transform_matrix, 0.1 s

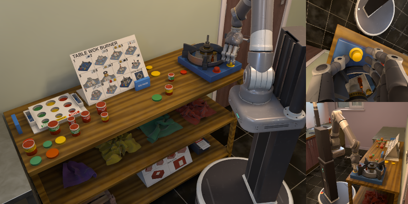R 19 -482 97, 7 12 -99, 65 75 14, 45, tips 0 -35 176, 30 31 178, 0 34 178, -30 31 178. Base. Camera 619 1108 1010, -5 -80 -60, -100 9 -4
matrix: -0.758 0.648 0.072 0.019 0.652 0.749 0.119 -0.482 0.023 0.137 -0.990 0.097; gripper: 0.045; thumb: 0.000 -0.035 0.176; index: 0.030 0.031 0.178; middle: 0.000 0.034 0.178; ring: -0.030 0.031 0.178
base: 0.000 0.000 0.000

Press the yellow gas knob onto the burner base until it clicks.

matrix: -0.758 0.648 0.071 0.019 0.652 0.749 0.120 -0.482 0.025 0.137 -0.990 0.108; gripper: 0.044; index: 0.030 0.032 0.178; middle: 0.000 0.033 0.178; ring: -0.030 0.032 0.178
